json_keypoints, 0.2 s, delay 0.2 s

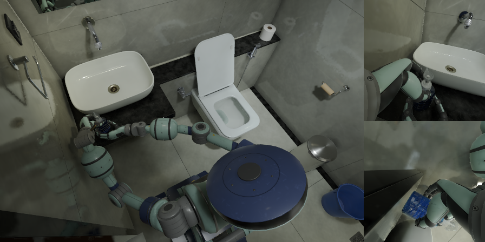R 656 352 49, 89 43 -13, -44 90 -2, 63, tips 15 9 124, 21 86 125, 4 87 125, -13 87 122. L 662 361 117, 32 -57 -75, -88 -48 0, 26, tips 16 -27 124, 24 -66 126, 6 -69 125, -11 -43 56. Camera 17 265 1094, 40 -27 -87, -46 -88 6
{"right": {"points": [548.9, 300.2, 64.6, 674.1, 315.1, 49.4, 637.7, 389.5, 47.9], "thumb": [14.9, 8.8, 124.4], "index": [21.5, 86.4, 125.5], "middle": [4.1, 86.7, 125.5], "ring": [-13.5, 86.6, 121.7]}, "left": {"points": [624.0, 429.5, 207.9, 642.1, 349.4, 117.4, 682.4, 371.6, 117.5], "thumb": [15.7, -26.5, 123.9], "index": [24.0, -66.0, 126.0], "middle": [6.3, -69.1, 124.6], "ring": [-10.8, -42.8, 55.5]}}

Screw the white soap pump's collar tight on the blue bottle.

{"right": {"points": [549.3, 299.9, 64.1, 671.2, 321.4, 48.5, 641.1, 382.7, 47.5], "thumb": [17.6, 38.7, 119.4], "index": [20.9, 70.9, 124.4], "middle": [3.7, 75.8, 123.7], "ring": [-13.3, 82.7, 121.7]}, "left": {"points": [603.8, 413.3, 207.1, 645.0, 341.4, 116.5, 679.7, 379.9, 116.5], "thumb": [15.9, -23.2, 124.1], "index": [23.6, -69.4, 126.1], "middle": [6.3, -73.3, 124.7], "ring": [-10.3, -42.5, 55.9]}}
